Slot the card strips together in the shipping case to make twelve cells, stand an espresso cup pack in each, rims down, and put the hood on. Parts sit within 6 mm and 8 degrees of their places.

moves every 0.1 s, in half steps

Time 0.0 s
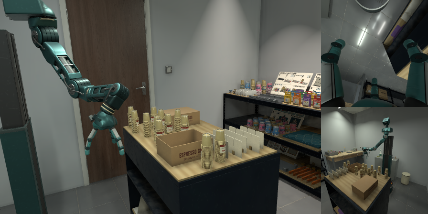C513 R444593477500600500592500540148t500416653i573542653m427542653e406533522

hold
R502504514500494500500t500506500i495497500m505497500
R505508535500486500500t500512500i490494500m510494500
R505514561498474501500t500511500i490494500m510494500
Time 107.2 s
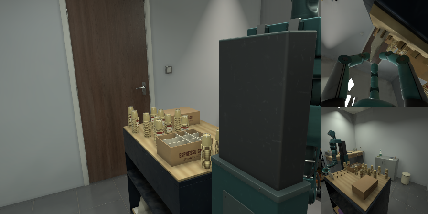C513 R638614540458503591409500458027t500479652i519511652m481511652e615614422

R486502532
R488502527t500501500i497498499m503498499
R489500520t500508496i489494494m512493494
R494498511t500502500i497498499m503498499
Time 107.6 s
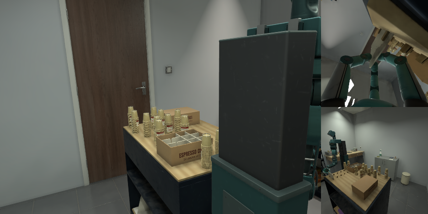C513 R636614546458503591409500458010t500485650i511506649m489506650e616613426

Rt500507497i491495496m509495495
Rt500511495i487492493m513492492
Rt500499501i502501502m498501502
Rt500503499i497498499m504498499
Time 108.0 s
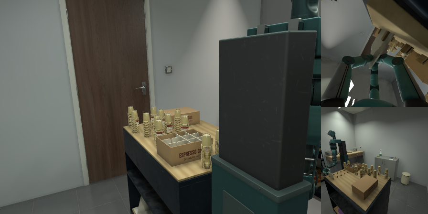C513 R636614546458503591409500458004t500487650i508505649m492504649e616613426

Rt500511494i489493492m513493492
Rt500517490i482490486m519489486
Rt500515491m517490487
Rt500516492i483490488m517490488
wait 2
Rm518490487
R500498500
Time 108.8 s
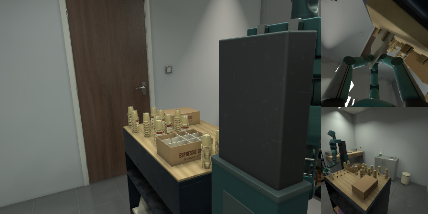C513 R636614546458503591409500458000t500489650i506503648m494503648e616613426

R500480500
R500454500
R500424500
R502404499
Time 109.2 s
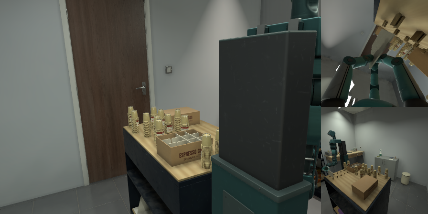C513 R636603546458503591409500458000t500489650i506503648m494503648e617613427

R503394501
R501398502
R499414503
R498434501499500498500
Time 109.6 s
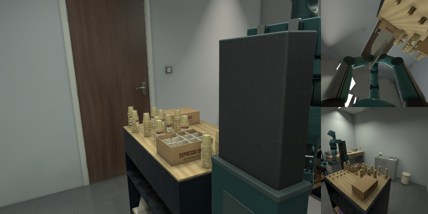C513 R636583546458504591409500458000t500489650i506503648m494503648e619611432

R497456503489498494500
R498474505478498490500
R499484507470500487500
R497492508468500486500
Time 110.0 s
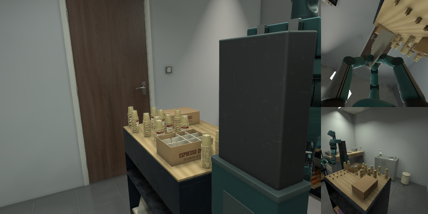C513 R636579547459521589409499458000t500489650i506503648m494503648e622608440

R495494509467500484500
R497496508466500482500
R497496508464498483500
R497496508465498485500
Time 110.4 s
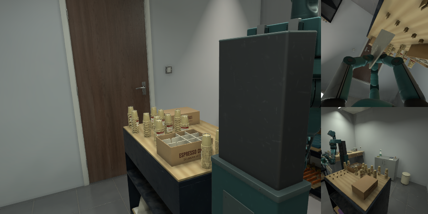C513 R635579548463547580409500458000t500489650i506503648m494503648e625602452

R495496509465500485500
R495498509465500485500
R495496509464500483500
R495496509466500482500
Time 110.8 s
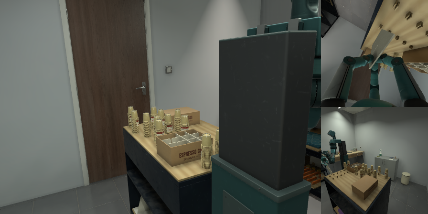C513 R634579550469569566409499458000t500489650i506503648m494503648e625593465

R494496511467500484500
R496498511465500485500
R496498511464500483500
R495496509466500482500
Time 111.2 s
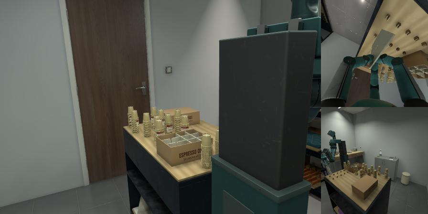C513 R633579551478586546409499458000t500489650i506503648m494503648e623582476

R495496509467500484500
R496498511467500484500
R494498511466500482500
R494498511466500482500
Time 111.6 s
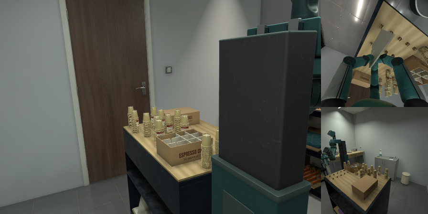C513 R633579553487596526409499458000t500489650i506503648m494503648e619571485

R494500511466500482500
R495502509467500484500
R496508506472500486500
R496514506477500488500
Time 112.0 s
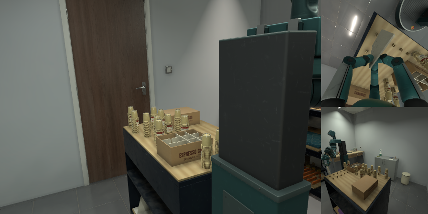C513 R632580554498600503409499458000t500489650i506503648m494503648e614559491

R498522505488500492500
R499522503
R500516500
hold
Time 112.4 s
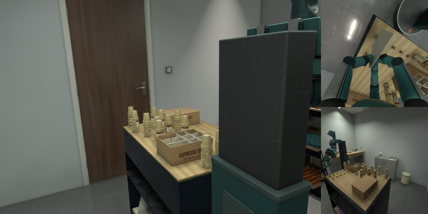C513 R632584555501600497409500458000t500489650i506503648m494503648e613558491

hold
hold
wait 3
R501508497
R499516498501500497500
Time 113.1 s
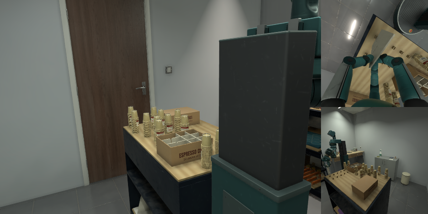C513 R632585554501600497409500458000t500489650i506503648m494503648e613559491

R500518500
R500516500
R500514500
R500514500
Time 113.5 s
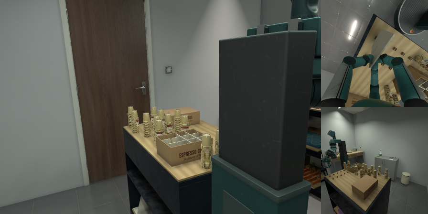C513 R632588554503600498409501458000t500489650i506503648m494503648e612561490

R500516500
R499518498
R499518498
R500518500
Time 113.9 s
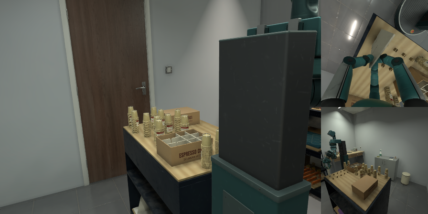C513 R632592554503600498409501458000t500489650i506503648m494503648e612563489

hold
R500504500
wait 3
Rt500508496i491495494m509495494
Rt500499500i499500500m501500500
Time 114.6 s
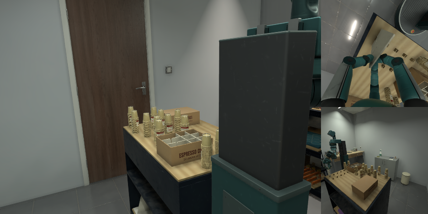C513 R632593554503600498409501458000t500489650i506504648m494503649e612564489

Ri501500500m499500500
Rt500499500i501501500m499501500
Rt500499500i502501500m498501500
Rt500498500i502501500m498501500
Rt500493500i508504501m491505501
Rt500492501i509505502m490506502
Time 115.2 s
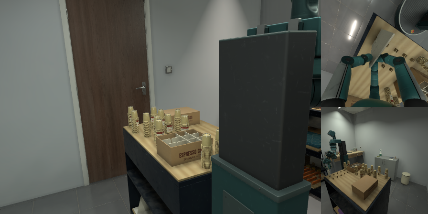C513 R632593554503600498409501458009t500484651i510506649m490506649e612564489

Ri508505503m491505503
hold
Rt500499501i503502502
hold
hold
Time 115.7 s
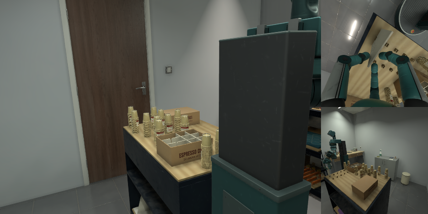C513 R632593554503600498409501458027t500478652i519511652m482511652e612564489

R500480500
R500458500
R500442500
R499442498
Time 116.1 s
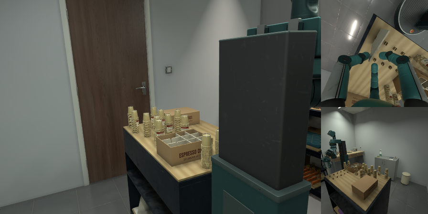C513 R632586554503600498409501458027t500478652i519511652m482511652e612560490

R500450500
R500466500
R500484500
R500494500
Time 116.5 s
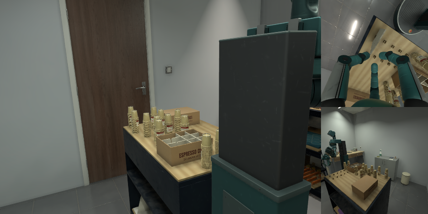C513 R632578554503600498409501458027t500478652i519511652m482511652e612555492

hold
hold
B500500499
B500500496
B500500495
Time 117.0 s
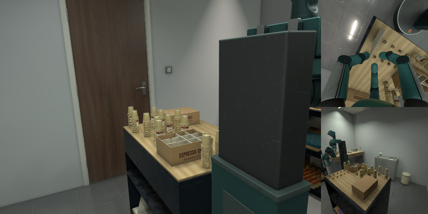C513 R632578554503600498409501459027t500478652i519511652m482511652e612555492

B497500496
B486500499
B470500500
B458500500
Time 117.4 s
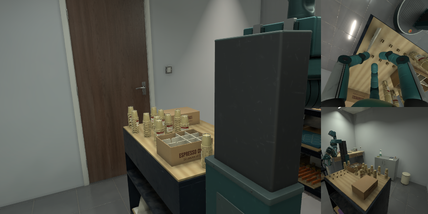C513 R627579551502600497409501459027t500478652i519511652m482511652e608555490

B456500500
B464500500
B481500500
hold
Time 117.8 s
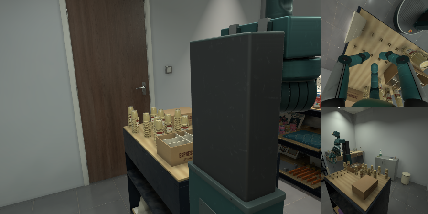C513 R613577545503600498409502459027t500478652i519511652m482511652e594555484

hold
hold
hold
hold
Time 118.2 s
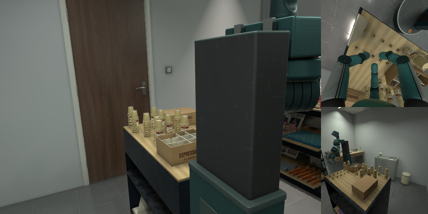C513 R616578546502600498409501459027t500478652i519511652m482511652e595555484

hold
hold
hold
hold
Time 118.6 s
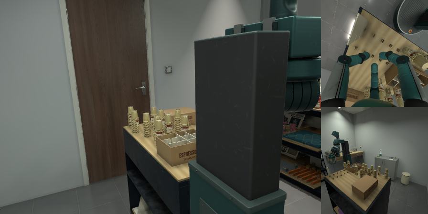C513 R615578546502600498409501459027t500478652i519511652m482511652e595555484

R497498499
R503498497505500502500
R513500490517502510500
R525502482527502517500
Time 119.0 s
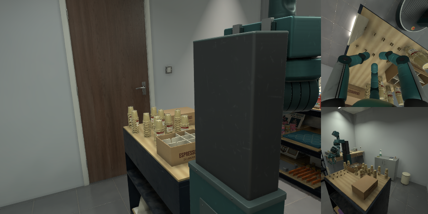C513 R616578545500600503409501460027t500478652i519511652m481511652e596559483

R529502481532502519500
R529500481532502519500
R526500480532502519500
R526502480532502519500
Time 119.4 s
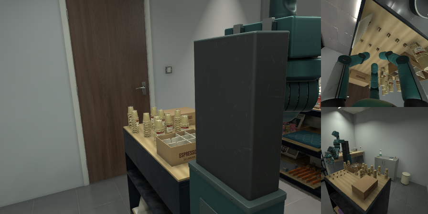C513 R622578542486595529408498461027t500478652i519511653m481511652e604571476

R527502482532502519500
R529502481534504518500
R527502482534504518500
R526504480533502516500
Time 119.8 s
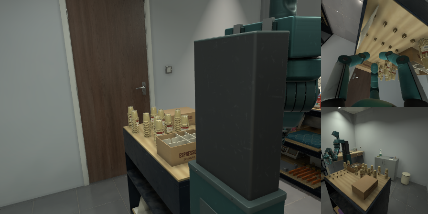C513 R627578538476582552407496462027t500478652i519511653m481511652e611582466

R527502482533502516500
R527502482536502517500
R527502482536502517500
R524504481535502515500
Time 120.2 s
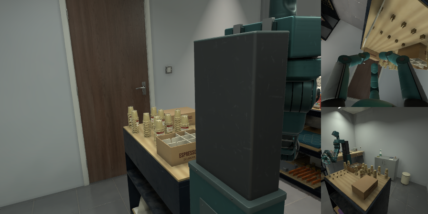C513 R632578535468563571407495463027t500478652i519511653m481511652e616592454

R524504481535502515500
R525504482535502515500
R525504482537502514500
R525504482536504512500
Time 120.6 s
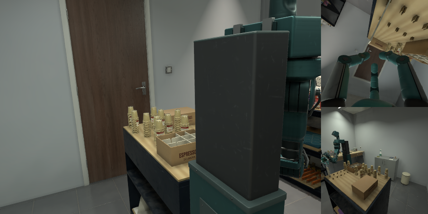C513 R637578532464540584407496463027t500478652i519511653m481511652e616601441

R525504482536504512500
R526504484536502512500
R524508485536502512500
R522512486536502512500
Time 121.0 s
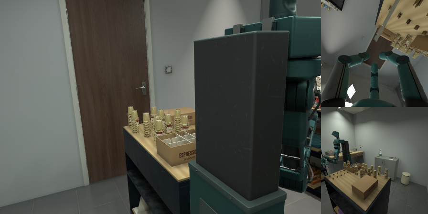C513 R642579529463514592407497464027t500478652i519511653m481511652e613607429

R519516487531502510500
R515532489521502508500
R508558494511502504500
R505584498
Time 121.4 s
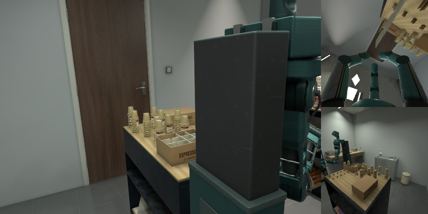C513 R645587527464500593407497464027t500478652i519511653m481511652e609611422

R502600499
R500602500
R498590501
R498568505
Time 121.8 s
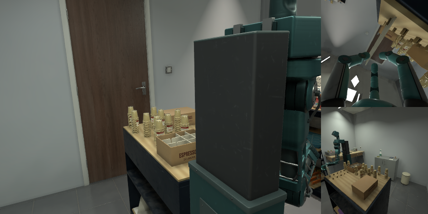C513 R645607527464500593407497464027t500478652i519511653m481511652e605612418

R496540511
R493518514
R496504511
hold
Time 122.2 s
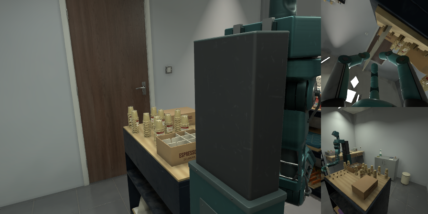C513 R644610529464500593407497464027t500478652i519511653m481511652e605612419

hold
hold
hold
R492502512
R485502526500502500500t500503500i497499500m502499500
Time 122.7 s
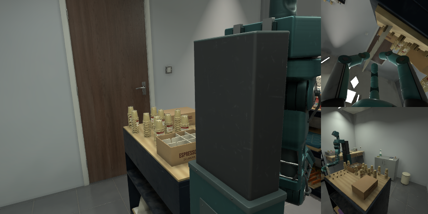C513 R644610530464500593407497464027t500478652i519511653m481511652e605612419

R484502533t500502499i498499499
R486500532t500506498i492496497m507496497
R489500529t500503500i497499500m503499500
R490500522t500503499i495497498m504498498
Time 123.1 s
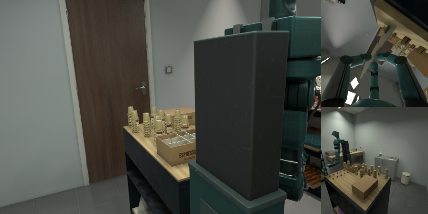C513 R640610537465500594406497465016t500483652i514508651m486508651e606611423

R494500511t500499501i501501501m498501501
Rt500502499i498499499m502499499
Rt500506498i493496497m508496497
R500500500t500503501i499499502m501499502
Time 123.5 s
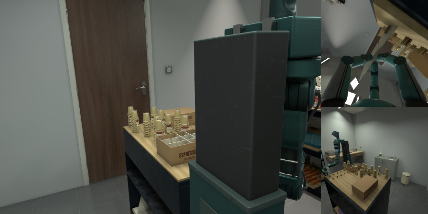C513 R640610538465500594406497465012t500485651i512507650m488507650e606611424

Ri500500502m500500502
Rt500501502i500500503m500500503
Rt500504501i497498501m503498501
Rt500505500i496497500m504498500
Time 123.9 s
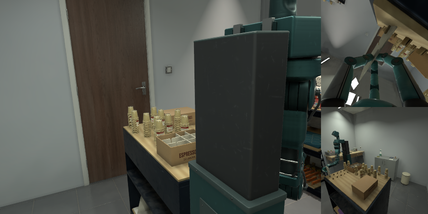C513 R640610538465500594406497465007t500488653i510506653m490506653e606611424

Ri494497500m505497500
Rt500500499i494496499m506497499
Rt500503499i496498499m504497499
Rt500509496i492495494m507496495
Rt500514493i487492490m512493491
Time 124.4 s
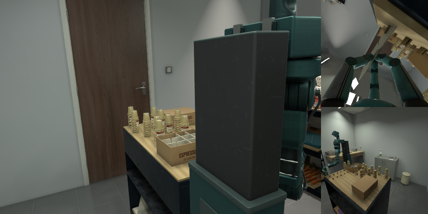C513 R640610538465500594406497465003t500488653i507504654m493504653e606611424

Rt500517491i483490488m515491489
Ri484490489
Rt500515492i485491489
Ri485490490
Ri485490490m514491491
R500496500
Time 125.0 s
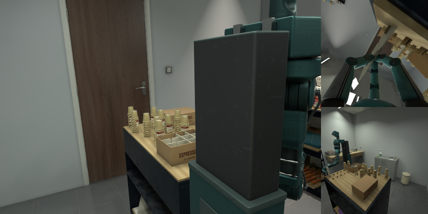C513 R640610538465500594406497465000t500489653i506504652m494504652e606611424

R500478500i486490490m513491491
R495456502500498500500i486490490m513491491
R471438508490492493500i484491489m515491489
R444430516483484486500
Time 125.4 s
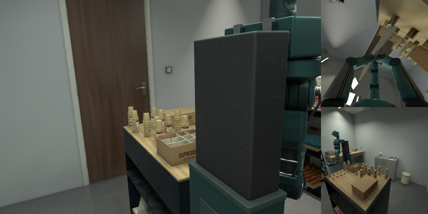C513 R637603539463503593407498463000t500489653i506504652m494504652e606610425

R428428521478480484500
R423430523475478483500
R421430524474478481500
R420430522475478478500
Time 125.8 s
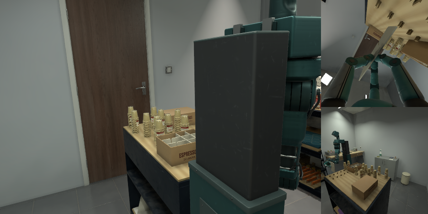C513 R622589543452524584414502450000t500489653i506504652m494504652e608607434

R420432522477476477500
R418432523477476477500
R419432525477476477500
R419432525476476476500
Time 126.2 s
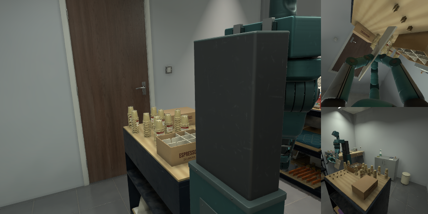C513 R607577547445542572422505438000t500489653i506504652m494504652e608597452

R418432523478476475500
R416430524480478474500
R416430524480478474500
R418432523482478475500
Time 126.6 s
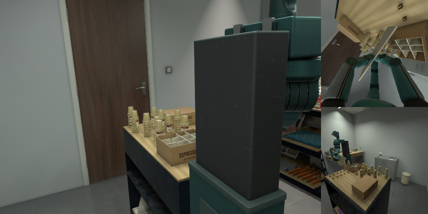C513 R588562553445565552436508423000t500489653i506504652m494504652e602579471

R427440519483480477500
R439450516487484480500
R455462513491488484500
R469474509493492490500
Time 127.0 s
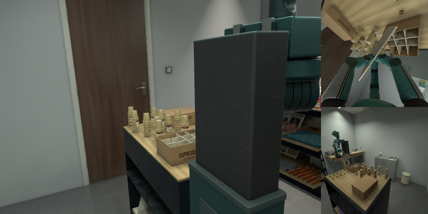C513 R575551556450577539447508415000t500489653i506504652m494504652e593562481

R485486505
hold
R502500499
hold
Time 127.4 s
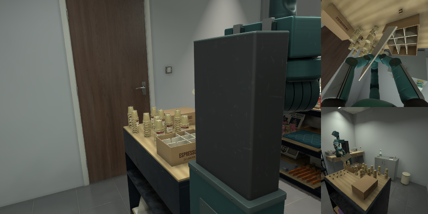C513 R572550556451579537449508414000t500489653i506504652m494504652e592560482

hold
hold
B498500496
B494500483
B488500465
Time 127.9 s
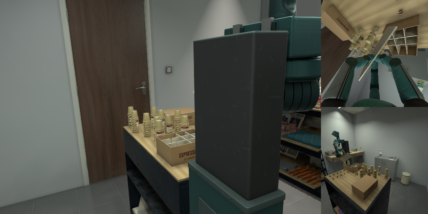C513 R573550556451579537448508415000t500489653i506504652m494504652e592560482

R501498497 B482501448
B478501437
R501498497 B477501433
B478501436
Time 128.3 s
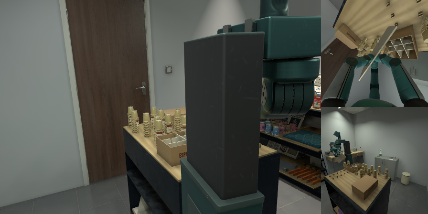C513 R594549551458579545434508425000t500489653i506504652m494504652e599560475

B480501443
B485501456
B491500474
R500500500 B495500490
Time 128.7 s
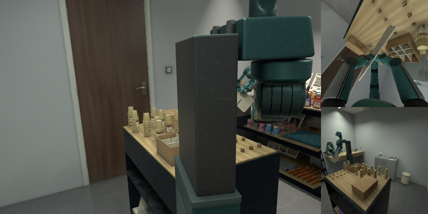C513 R608549544465579550425508435000t500489653i506504652m494504652e604560468

R499502503 B491500496
Rm514492490 B482500491
B471501484
B460501477
